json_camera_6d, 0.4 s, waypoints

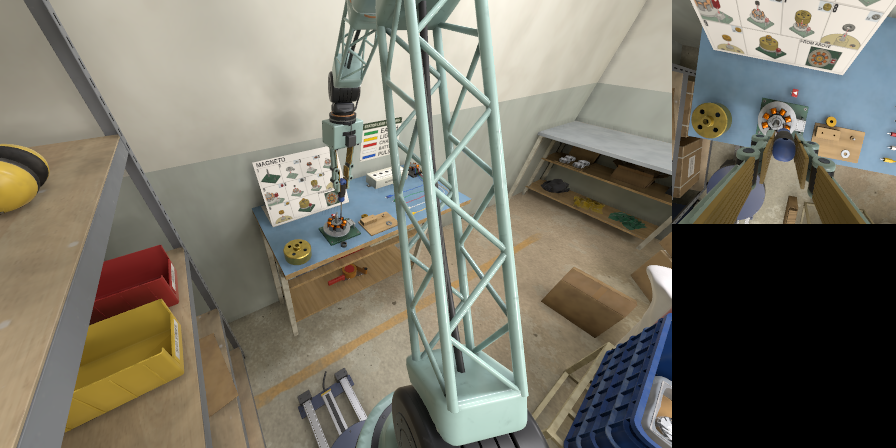R 22 -160 963, 0 77 63, 84 -34 42, 31. Base. Camera 745, 0 -77 -64
{"arm": {"position": [0.022, -0.160, 0.963], "rotation": [-0.537, -0.535, 0.652, 0.843, -0.340, 0.416], "gripper": 0.031}, "base": [0.000, 0.000, 0.000]}

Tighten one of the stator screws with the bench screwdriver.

{"arm": {"position": [0.022, -0.164, 0.960], "rotation": [-0.584, -0.518, 0.625, 0.812, -0.372, 0.450], "gripper": 0.001}, "base": [0.000, 0.000, 0.000]}
